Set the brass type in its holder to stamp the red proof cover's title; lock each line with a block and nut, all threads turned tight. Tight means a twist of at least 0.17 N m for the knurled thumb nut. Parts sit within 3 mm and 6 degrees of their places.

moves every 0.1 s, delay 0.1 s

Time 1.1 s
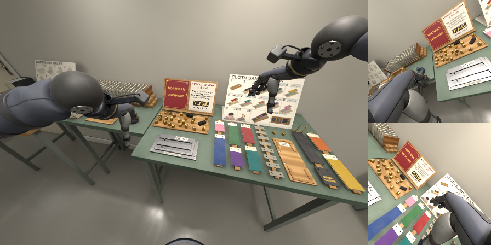C540 R569559347500600500491500600096t515488623i521606624m504606625r487607622l472604602e619507256 L455577326500600500509500400096t515512623i521394624m504394625r487393622l472396602e381547281

hold
R500498500 L500498500
R500495500e500495500 L500495500e500495500
R500490500e500489500 L500490500e500489500
R500485499e500484500 L500485499e500484500
R500481499e500481500 L500480499e500481500
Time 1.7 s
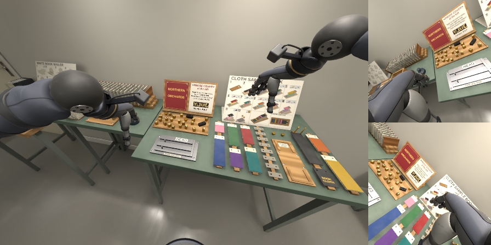C540 R569559347500600500491500600096t515488623i521606624m504606625r487607622l472604602e619508256 L455576326500600500509500400096t515512623i521394624m504394625r487393622l472396602e381548281

R500476500e500479500 L500476500e500478500
R500474500e499478500 L500474500e501477500
R500477500e500479500 L500477500e500479500
R500478500e500479500 L500479500e500479500
R500479500e500479500 L500479500e500479500
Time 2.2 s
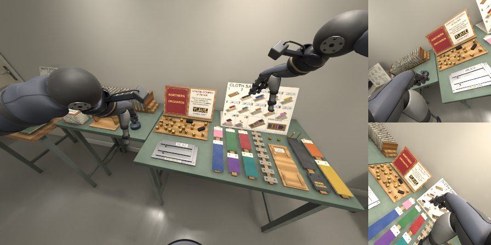C540 R569557347500600500491500600096t515488623i521606624m504606625r487607622l472604602e618508256 L455575326500600500509500400096t515512623i521394624m504394625r487393622l472396602e381548281

R500479500e500479500 L500479500e500479500
R500479500e500479500 L500479500e500479500
R500480500e500479500 L500480500e500480500
R500480500e500480500 L500480500e500480500
R500481499e500481500 L500481500e500481500
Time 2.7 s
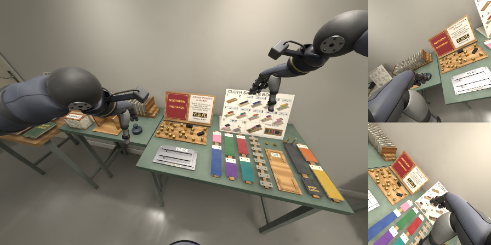C540 R569557347500600500491500600096t515488623i521606624m504606625r487607622l472604602e618508256 L455575326500600500509500400096t515512623i521394624m504394625r487393622l472396602e381548281

R500480499e500481500 L500480500e500481500
R500481500e500480500 L500481499e500481500
R500481500e500480500 L500481499e500480500
R500481500e500480500 L500481500e500480500
R500480500e500480500 L500480500e500480500
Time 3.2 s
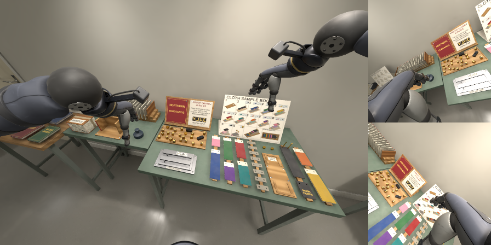C540 R569557346500600500491500600096t515488623i521606624m504606625r487607622l472604602e618508256 L455575326500600500509500400096t515512623i521394624m504394625r487393622l472396602e381548281

R500480500e500480500 L500480500e500480500
R500480500e500480500 L500480500e500480500
R500480500e500480500 L500480500e500480500
R499480500e500480500 L500480500e500480500
R499482500e500481500 L500482500e500481500
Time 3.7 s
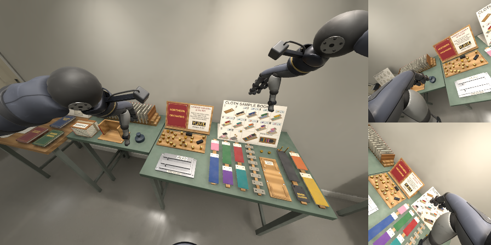C540 R569557347500600500491500600096t515488623i521606624m504606625r487607622l472604602e618508256 L455575326500600500509500400096t515512623i521394624m504394625r487393622l472396602e381548281

R500485499e501482500 L500485500e499483500
R500490499e501486501 L500490499e499487499
R500496500e501493501 L500496499
hold
hold
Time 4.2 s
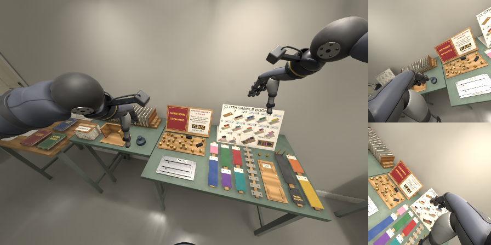C540 R569559346500600500491500600096t515488623i521606624m504606625r487607622l472604602e619507257 L455577326500600500509500400096t515512623i521394624m504394625r487393622l472396602e381548281

hold
hold
hold
L500499500 B504500506
B512500518
B521501533
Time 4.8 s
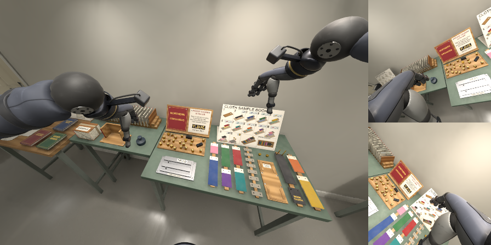C540 R569559347500600500491500600096t515488623i521606624m504606625r487607622l472604602e619507257 L455577326500600500509500400096t515512623i521394624m504394625r487393622l472396602e381547282

R497501506 L497502505 B529501546
B537502555
R496501505 L496502504 B543502564
B546503570
R498499500 B546503572
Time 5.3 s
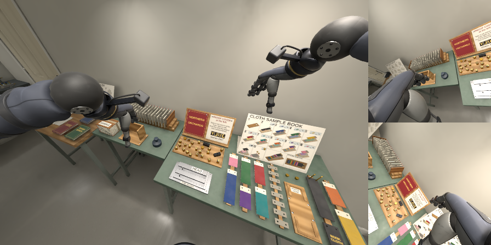C540 R569559347500600500491500600096t515488623i521606624m504606625r487607622l472604602e618507257 L455577326500600500509500400096t515512623i521394624m504394625r487393622l472396602e380547281

L498499498 B546503570
B544503565
B539502558
B532502548
B524501537
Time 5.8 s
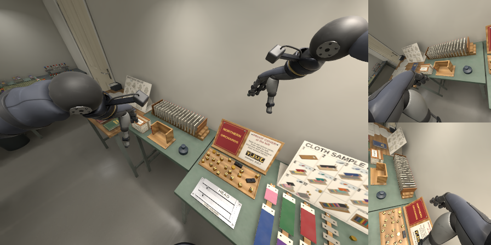C540 R569559347500600500491500600096t515488623i521606624m504606625r487607622l472604602e619507256 L455577326500600499509499400096t515512623i521394624m504394625r487393622l472396602e381547280

R502498495 L502498496 B515501523
R503498494 L503498495 B506501509
R504498494
hold
hold
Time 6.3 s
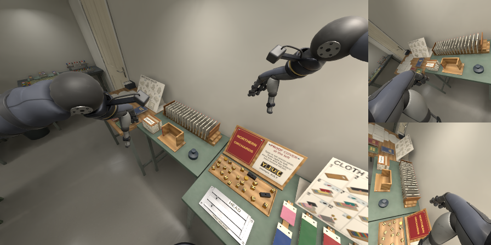C540 R569559347500600500491500600096t515488623i521606624m504606625r487607622l472604602e619507256 L455577326500600499509499400096t515512623i521394624m504394625r487393622l472396602e381547280

hold
hold
hold
hold
hold
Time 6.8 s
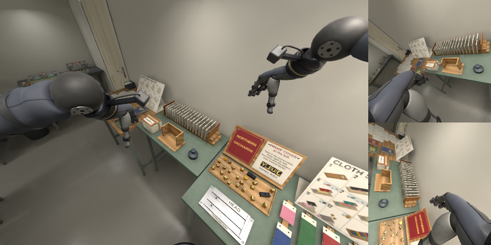C540 R569559346500600500491500600096t515488623i521606624m504606625r487607622l472604602e619507256 L455577326500600499509499400096t515512623i521394624m504394625r487393622l472396602e381547280

L501499499
L500500500 B500500500
Ri499500500m500493500r500499500
Ri497500500m500467494r500480501l501492504
Ri495500500m501445473r501448487l503463506
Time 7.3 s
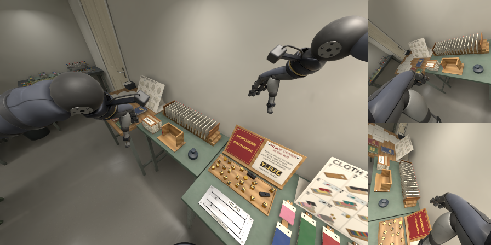C540 R569559347500600500491500600096t515488623i521606624m504604625r487606622l472604602e619507256 L455577326500600500509500400096t515512623i521394624m504394625r487393622l472396602e381547281

Rm502451457r502438457l507439486
Ri497500500m502474462r502461448l506448460
Rm501493480r502488463l504476456
Rm500498493r501499488l500497472
Rm500500495r500500498l500500492
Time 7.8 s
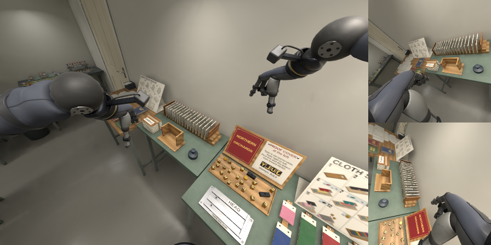C540 R569559347500600500491500600072t515488623i515605624m506544580r490540571l479538571e619507257 L455577326500600500509500400096t515512623i521394624m504394625r487393622l472396602e381547281

Rm500500496r500500498l501500498
R501501499r500501497l500500498
R503503498499499500500r500500498l500500498
R506506497499498499500r500500498l500500499
R510510495498497499500r500500499e511514498
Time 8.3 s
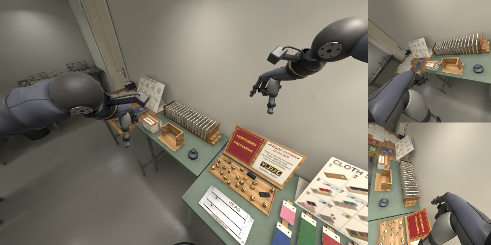C540 R570560346500600499490501600072t515488623i515605624m506544575r490540567l479538560e619508256 L455577326500600500509500400096t515512623i521394624m504394625r487393622l472396602e381547281

R512513493497496499500e515521498
R514517491497495499500e516524497
R516521489497494499500e517527496
R516524488496492498500e518532496
R515527486495491498500e518537497
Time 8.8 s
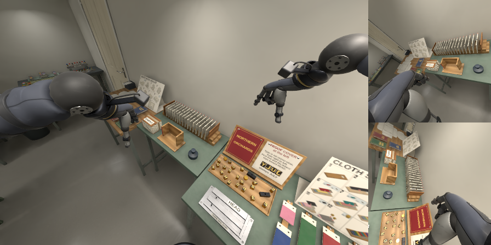C540 R577568342502600495482506598072t515488623i515605624m506544575r490540566l479538560e627519255 L455577326500600500509500400096t515512623i521394624m504394625r487393622l472396602e381547281

R513531485495490499500e517541496
R512533484496489499500e516546493
R509535482496487499500e513551494
R505537481496486500500
R502538481496485500500
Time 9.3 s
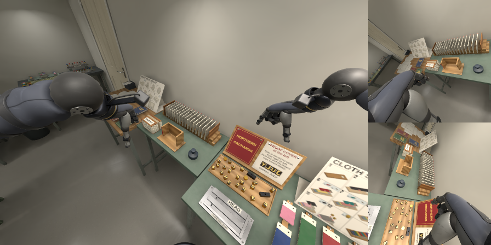C540 R584585333506599488462514592072t515488623i515605624m506544575r490540566l479538560e636544252 L455577326500600500509500400096t515512623i521394624m504394625r487393622l472396602e381547281

R497537481497484501500
R493537481497484501500
R489536481498483501500e492556495
R486533481499482502500e487558495
R483530483501482503500e483555495
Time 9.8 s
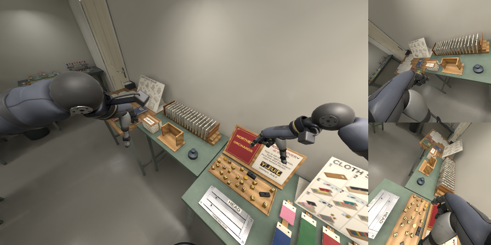C540 R582606322509598485436517575072t515488623i515605624m506544575r490540566l479538560e636575249 L455577326500600500509500400096t515512623i521394624m504394625r487393622l472396602e381547281

R481528484501483503500e480550496
R478525485501484503500e477547497
R477521486502485503500e475543497
R477518488503485504500e474540497
R478515489503486504500e474535498
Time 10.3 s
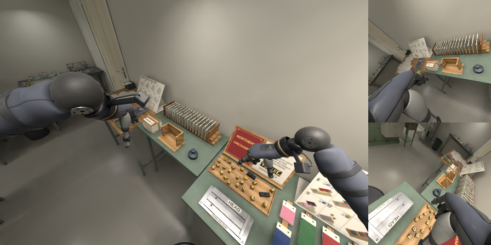C540 R571621314507599490415511551072t515488623i515605624m506544575r490540566l479538560e624603247 L455577326500600500509500400096t515512623i521394624m504394625r487393622l472396602e381547281

R479511490503488503500e475530498
R481509492503490503500e476525498
R483507493503491503500e479521498
R486505495503493502500e482516499
R489504496502495502500e486512499
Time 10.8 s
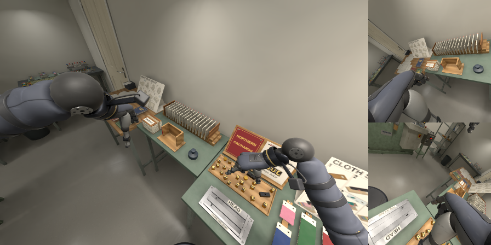C540 R559627309502600497405503531072t515488623i515605624m506544575r490540566l479538560e610619245 L455577326500600500509500400096t515512623i521394624m504394625r487393622l472396602e381547281

R493503497501496501500e490508500
R496501498501497501500e494505500
hold
hold
R500500500
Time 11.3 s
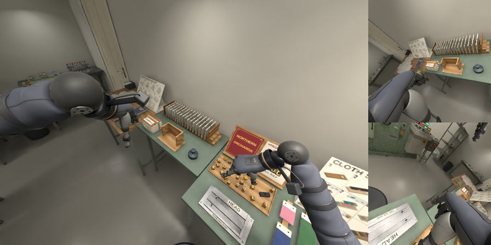C540 R556628308500600500403500525072t515488623i515605624m506544575r490540566l479538560e606623245 L455577326500600500509500400096t515512623i521394624m504394625r487393622l472396602e381547281

hold
Rt500504501i500492501
R500500501t500512501i500484501e504496501
R501500503500499500500i500485501e508493502
R502502506500497500500t500513500i500487500e510491506
R504504510500495500500t500512500i500487500e509491510
R505508516500492500500t500513500i500488500e505493514
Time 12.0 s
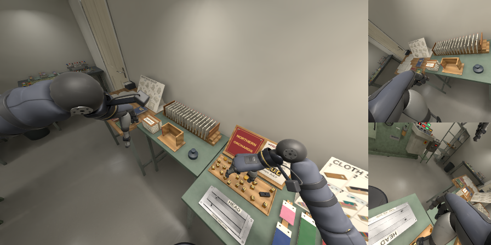C540 R556629310500600500402500522046t515503624i515585625m506544575r490540566l479538560e609620247 L455577326500600500509500400096t515512623i521394624m504394625r487393622l472396602e381547281

R506512520500490500500t500512500i500488500
R505517521500489500500t500511500i500489500
R506521521500489500500t500510500i500495500
R506525521500489500500t500509500i500496500
R506528521501490500500t500502499i500494499l500501499
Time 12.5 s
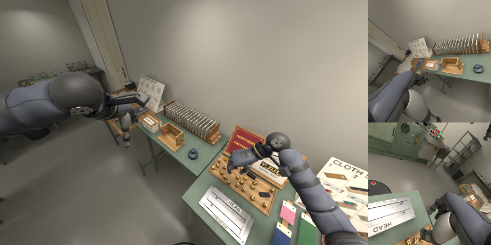C540 R560638321500600499400500502021t515521624i515570625m506544574r490540566l479538560e609618255 L455577326500600500509500400096t515512623i521394624m504394625r487393622l472396602e381547281

R506531521501490500500t501512497i502482496m500500497r500500498l500501498
R506533520500489500500t500501500i500499500m501500500r499500500l500501500
R506536520500489500500t501510498i501493498m500500499r500500499l500500499
R506538520501489500500t499497502i498509502m500500502r500500501l500500501
R505533517501491499500i499507501
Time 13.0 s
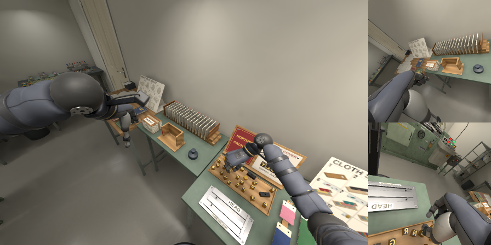C540 R563657332500600499402499482006t516531623i516559624m506544573r490540565l478539559e605619265 L455577326500600500509500400096t515512623i521394624m504394625r487393622l472396602e381547281

R503525513500494499500m500500501
R502516507500496500500
R501508503501498500500
R500503501
hold
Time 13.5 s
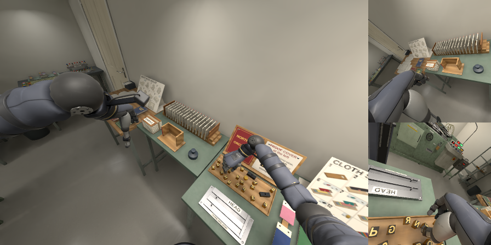C540 R564667337500600500404500473015t515526625i515567625m506544575r490540566l478539560e600619271 L455577326500600500509500400096t515512623i521394624m504394625r487393622l472396602e381547281

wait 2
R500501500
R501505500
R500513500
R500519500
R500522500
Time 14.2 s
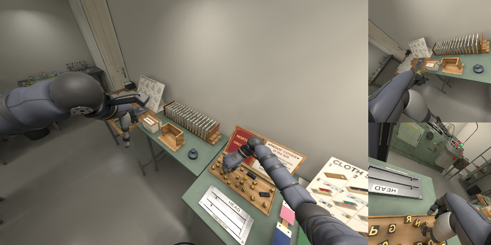C540 R564670338500600500404500473015t515526625i515567625m506544575r490540566l478539560e599619271 L455577326500600500509500400096t515512623i521394624m504394625r487393622l472396602e381547281

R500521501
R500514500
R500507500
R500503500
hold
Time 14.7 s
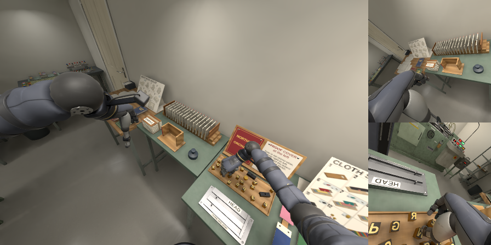C540 R564679338500600500404500473015t515526625i515567625m506544575r490540566l478539560e597621272 L455577326500600500509500400096t515512623i521394624m504394625r487393622l472396602e381547281

hold
R499491501
R497483502
R493477504
R487475507
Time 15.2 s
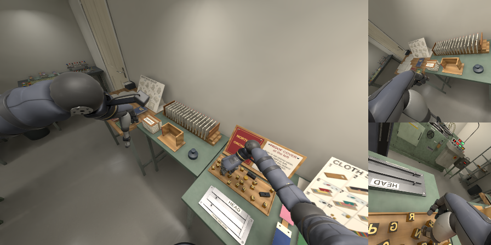C540 R564675338500600500404500473015t515526625i515567625m506544575r490540566l478539560e597620272 L455577326500600500509500400096t515512623i521394624m504394625r487393622l472396602e381547281

R481474510
R476475513
R479480512
R484487509
R491493505
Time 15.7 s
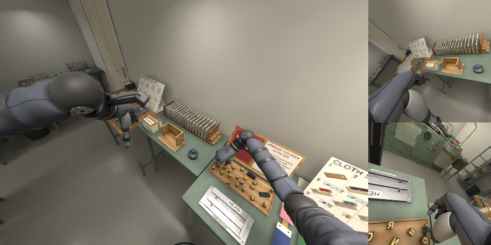C540 R554662344500600500404500473015t515526625i515567625m506544575r490540566l478539560e594619279 L455577326500600500509500400096t515512623i521394624m504394625r487393622l472396602e381547281

R496496502
hold
R499500500
hold
hold
